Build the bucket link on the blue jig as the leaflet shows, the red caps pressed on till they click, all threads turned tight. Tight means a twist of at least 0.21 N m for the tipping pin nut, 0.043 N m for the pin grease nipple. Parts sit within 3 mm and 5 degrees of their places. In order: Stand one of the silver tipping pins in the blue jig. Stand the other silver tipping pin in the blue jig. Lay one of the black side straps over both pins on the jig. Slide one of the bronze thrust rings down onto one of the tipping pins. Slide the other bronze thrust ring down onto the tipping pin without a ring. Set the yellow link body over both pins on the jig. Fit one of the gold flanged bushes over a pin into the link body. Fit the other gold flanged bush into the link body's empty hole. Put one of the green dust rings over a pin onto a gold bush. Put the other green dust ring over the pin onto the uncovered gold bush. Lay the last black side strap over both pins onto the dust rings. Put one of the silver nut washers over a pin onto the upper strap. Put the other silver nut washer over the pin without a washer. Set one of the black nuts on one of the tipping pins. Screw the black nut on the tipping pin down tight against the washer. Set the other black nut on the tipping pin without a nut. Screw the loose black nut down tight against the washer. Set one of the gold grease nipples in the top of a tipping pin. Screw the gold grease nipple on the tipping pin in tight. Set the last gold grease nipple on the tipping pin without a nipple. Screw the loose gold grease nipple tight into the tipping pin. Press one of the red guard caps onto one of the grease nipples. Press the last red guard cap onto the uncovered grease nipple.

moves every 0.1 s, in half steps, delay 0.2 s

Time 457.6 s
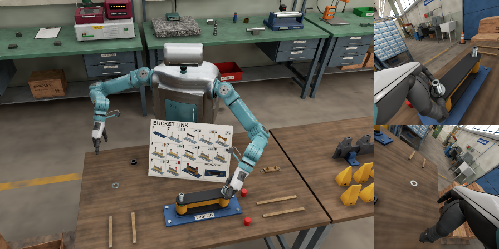C539 R392754515503600499478500402053t515502624i515596625m506544575e370724605 L548752443455589506518502598031t515486607i516423607m507457574e600737526

R523546420495492474500t501510485i501488484 L531438495
R526548414495492472500t500507495i500497497 L527448496
R527550413495494472500t500505500i501493496m500500498 L520462498
R526550414495494474500t500501497i500498495m500500499 L511478497
R524550418495494474500t499501498i500497498
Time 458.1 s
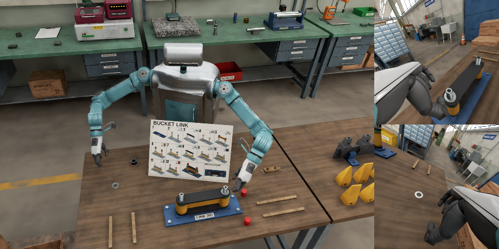C539 R398765494527596497485501401032t516515612i515581615m506544574e378734590 L555738442455589506518502598028t516483607i516423607m507457574e602731523

R521542430495494477500t500505497i500496500m500500498
R518534441496496482500t500499500i500502500m500500501
R512524455496496487500t501503499i501497497m500500499
R509518469497498491500t500497498i500504497m500500502
R506512483497500494500t500499499i500501500m500500501
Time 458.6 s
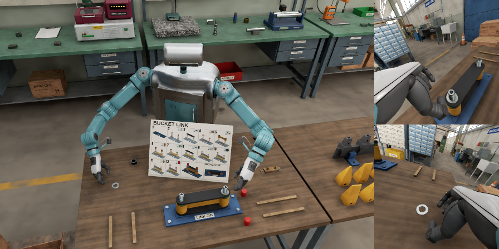C539 R404775477545589496490501400028t516518609i516577610m506544573e389738574 L555737442455589506518502598028t516483607i516423607m507457574e602730523

Rt500504498i500496499m500500498
Rt500499499i500500498m500500501
Rt500498500m500500501
hold
hold
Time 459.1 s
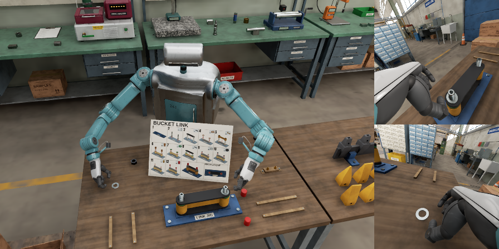C539 R405777475547588495490500400028t516518607i516577608m506544574e391739572 L555737442455589506518502598028t516483607i516423607m507457574e602730523

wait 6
R510500499
R523502498
R538506497
R547510497501498501500
R535520497
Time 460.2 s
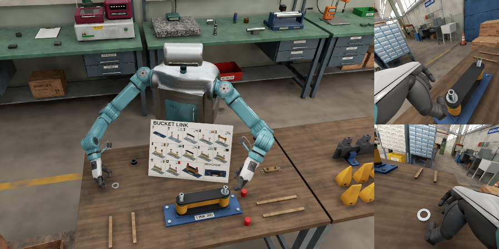C539 R408777474547588495490500400030t516516607i516578607m506544574e392740572 L555737442455589506518502598028t516483607i516423607m507457574e602730523

R518528499
R506528500
R501520499
R500510500
hold
